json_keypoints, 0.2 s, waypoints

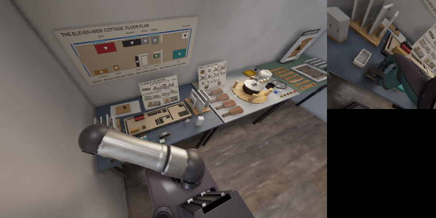R 375 276 37, 0 0 -100, 100 0 0, 26, tips 15 28 124, 23 68 125, 6 69 125, -10 41 66, -21 39 59. Base. Camera 13 129 943, 58 -23 -78, -36 -93 0
{"arm": {"points": [374.6, 276.5, 157.3, 351.6, 276.4, 37.3, 397.5, 276.5, 37.3], "thumb": [15.3, 27.6, 123.8], "index": [23.2, 68.4, 124.8], "middle": [6.5, 68.6, 124.5], "ring": [-9.9, 40.7, 65.6], "little": [-21.2, 39.3, 59.3]}, "base": [0.0, 0.0, 0.000]}

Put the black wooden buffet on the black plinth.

{"arm": {"points": [373.9, 276.5, 151.2, 354.6, 276.5, 31.2, 393.3, 276.5, 31.2], "thumb": [15.9, 29.5, 123.4], "index": [23.9, 67.0, 124.9], "middle": [6.4, 67.1, 124.7], "ring": [-10.0, 40.0, 66.1], "little": [-21.6, 39.3, 59.1]}, "base": [0.5, 0.0, -0.001]}
